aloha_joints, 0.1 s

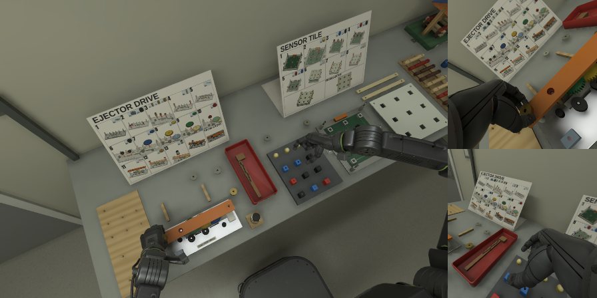R joints 102 63 -98 112 90 -44 51, 529 -159 163, -8 49 -87, 99 17 0, 32, tips 13 9 105, 12 70 105, 5 36 62, -8 34 56, -18 33 50. L joints 112 82 -119 115 69 -51 36, 498 359 80, 0 0 -100, -100 9 0, 18, tips 19 -24 104, 20 -56 105, 5 -54 105, -8 -35 48, -18 -35 43. Torso joints 640. Base. Camera 345 216 940, 37 -18 -91, -44 -90 0
[1.963, 1.424, -2.069, 2.004, 1.209, -0.887, 0.623, 0.22, 0.019, -0.024, 0.104, 0.020, -0.056, 0.105, 0.005, -0.054, 0.105, -0.008, -0.035, 0.048, -0.018, -0.035, 0.043, 1.773, 1.103, -1.718, 1.950, 1.578, -0.760, 0.883, 0.39, 0.013, 0.009, 0.105, 0.012, 0.070, 0.105, 0.005, 0.036, 0.062, -0.008, 0.034, 0.056, -0.018, 0.033, 0.050, 0.640, 0.000, 0.000, 0.000]

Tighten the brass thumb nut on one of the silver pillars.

[1.963, 1.424, -2.069, 2.005, 1.212, -0.887, 0.621, 0.24, 0.018, -0.023, 0.104, 0.020, -0.057, 0.105, 0.005, -0.055, 0.105, -0.008, -0.034, 0.048, -0.018, -0.034, 0.044, 1.773, 1.104, -1.718, 1.950, 1.578, -0.760, 0.882, 0.40, 0.013, 0.009, 0.105, 0.012, 0.070, 0.105, 0.005, 0.036, 0.062, -0.008, 0.034, 0.056, -0.018, 0.033, 0.049, 0.640, 0.000, 0.000, 0.000]
